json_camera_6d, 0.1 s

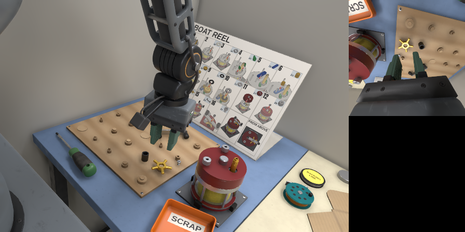R -22 51 608, -15 84 52, -92 -32 24, 29. Base. Camera 455, 15 -84 -52
{"arm": {"position": [-0.022, 0.051, 0.608], "rotation": [-0.369, 0.443, -0.817, -0.917, -0.316, 0.243], "gripper": 0.029}, "base": [0.000, 0.000, 0.000]}

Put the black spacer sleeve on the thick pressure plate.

{"arm": {"position": [-0.035, 0.052, 0.620], "rotation": [-0.212, 0.489, -0.846, -0.965, -0.239, 0.104], "gripper": 0.029}, "base": [0.000, 0.000, 0.000]}
